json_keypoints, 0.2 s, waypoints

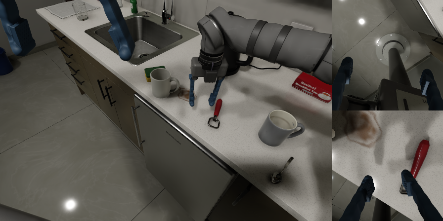R 569 15 976, 0 0 -100, 27 -96 0, 52. L 281 192 1307, 0 0 -100, 18 -98 0, 124. Camera 96 20 1425, 65 17 -74, 25 -97 0
{"right": {"points": [569.0, 14.8, 1096.3, 559.1, 49.2, 976.2, 578.7, -19.9, 976.3]}, "left": {"points": [280.9, 192.7, 1426.8, 293.4, 121.5, 1307.0, 268.2, 263.3, 1306.7]}}

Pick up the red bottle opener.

{"right": {"points": [574.2, -21.2, 1088.3, 570.3, 15.4, 968.6, 577.5, -56.1, 968.0]}, "left": {"points": [280.9, 192.2, 1426.9, 293.4, 121.2, 1307.0, 268.2, 263.0, 1306.8]}}
